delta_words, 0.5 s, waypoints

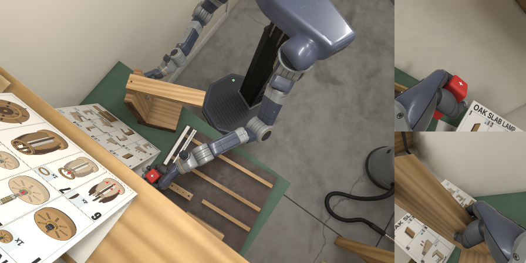R -249 1094 439, -23 24 -94, -97 0 24, 22, tips 15 27 124, 21 64 125, 4 64 125, -12 64 122, -27 64 109. L -203 973 67, -95 24 18, 19 1 98, 10, tips 16 -28 122, 20 -59 124, 5 -47 122, -13 -52 120, -28 -70 109. Base. Camera 2103, 0 97 24, 100 0 0

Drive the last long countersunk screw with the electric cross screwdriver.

R right 0 tipaway 0 close 15t505533487i499482494m501490496r500495498l500498500 L left 4 down 28 away 4 tipaway 0 close 10t500477493i500511497m500502499r500503499l501503500 B500500500
